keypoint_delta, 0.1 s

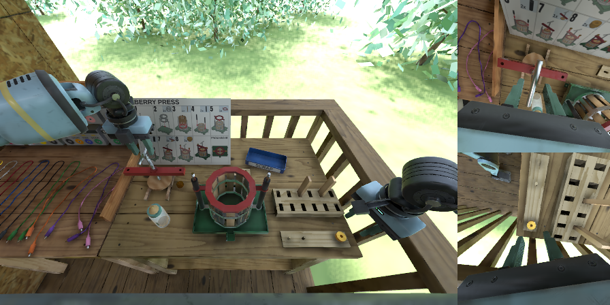R 347 454 151, -1 100 1, -37 -1 93, 39. L -278 393 358, 0 100 0, 100 0 0, 40. Base. Head 0 48. Camera 587, 0 75 67, 100 0 0

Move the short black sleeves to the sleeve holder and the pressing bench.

R466462514509499503492500494 L507463495500500500500500500 B500500500
